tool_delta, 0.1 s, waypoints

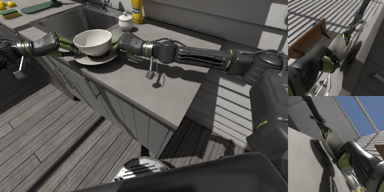R -114 299 457, -62 62 49, -71 -70 -2, 0, tips 15 42 123, 20 56 125, 4 53 124, -12 50 122, -27 52 109. L -295 298 457, 62 62 48, -70 71 0, 0, tips 15 -39 124, 23 -53 125, 7 -50 124, -10 -43 56, -22 -42 51. Camera 342, 0 80 59, 100 0 0

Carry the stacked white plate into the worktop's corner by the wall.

R472470469500500500500t505539476i499476487m501491494r500501500l500500500 L505458532500502501500t505456473i495521488m498517489r500501501l501501501
